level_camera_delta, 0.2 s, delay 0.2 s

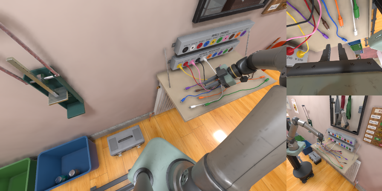R 359 491 373, -57 82 4, -6 1 -100, 21. Camera 1476, 0 85 52, 100 0 0

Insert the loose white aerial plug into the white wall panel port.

R476519439499470500500
